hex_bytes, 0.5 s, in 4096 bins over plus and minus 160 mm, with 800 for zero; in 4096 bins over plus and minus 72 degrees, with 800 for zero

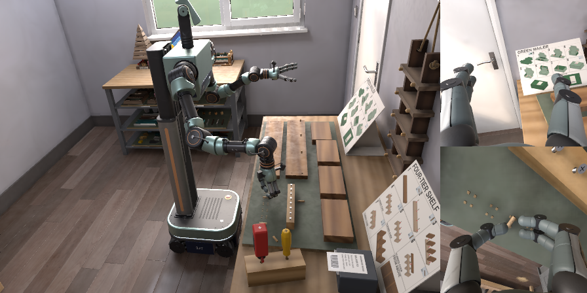R 114 945 1168, 0 100 0, 42 0 -91, 15, tips 0 -17 130, 12 15 130, -12 16 130. L 367 696 1954, 98 -1 -22, -21 24 -95, 126, tips 0 75 145, 12 -74 147, -12 -74 147. Base. Camera 1784, -5 51 86, 100 10 0

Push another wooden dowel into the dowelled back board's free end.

83B7F98FE7F67FC83DE14800800800800800800800800800800800800800800800000800800800800800800800800800800800800
